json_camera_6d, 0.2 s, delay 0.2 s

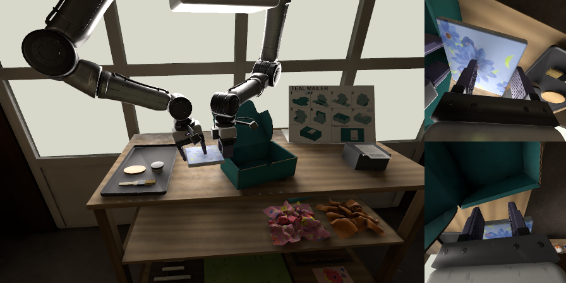R 48 34 763, 4 90 43, 22 42 -88, 45. L -63 39 735, 24 85 46, -95 31 -9, 62. Base. Camera 480, -2 -90 -43
{"right": {"position": [0.048, 0.034, 0.763], "rotation": [0.975, -0.126, 0.181, 0.218, 0.417, -0.882], "gripper": 0.045}, "left": {"position": [-0.063, 0.039, 0.735], "rotation": [0.218, 0.415, -0.883, -0.946, 0.312, -0.087], "gripper": 0.062}, "base": [0.000, 0.000, 0.000]}

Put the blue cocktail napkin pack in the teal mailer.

{"right": {"position": [0.044, 0.033, 0.762], "rotation": [0.975, -0.119, 0.189, 0.222, 0.415, -0.882], "gripper": 0.045}, "left": {"position": [-0.059, 0.037, 0.736], "rotation": [0.221, 0.417, -0.882, -0.941, 0.327, -0.081], "gripper": 0.060}, "base": [-0.002, -0.006, -0.011]}
